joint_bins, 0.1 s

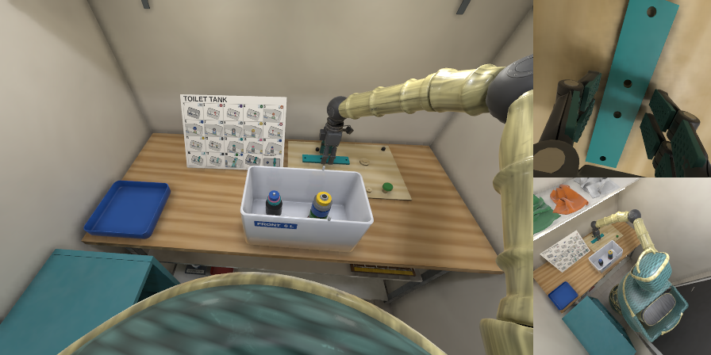R joints 107 13 43 76 122 55 124, 877 -51 37, 0 -1 -100, -98 -19 0, 57. Torso joints 677. Base. Camera 126 20 703, 63 17 -75, 26 -97 0

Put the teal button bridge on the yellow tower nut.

127 128 128 128 128 128 128 131 128 128 128 128
